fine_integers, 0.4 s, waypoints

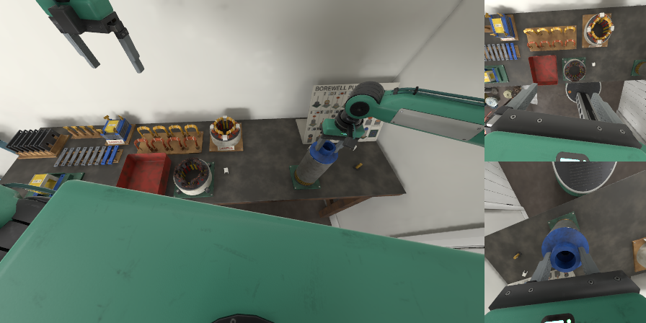R 510 -234 257, -1 0 -100, -5 100 0, 53. L 460 384 525, 0 0 -100, 0 -100 0, 110. Base. Camera 121 11 744, 49 9 -86, 18 -98 0
51010,-23370,25679,806,-31288,0,5325,46010,38434,52529,31399,15,-23,11000,0,0,0

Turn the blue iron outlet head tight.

51127,-23302,25687,-12721,-28668,103,4212,46004,38473,52523,31397,14,-4,11000,3,3,0
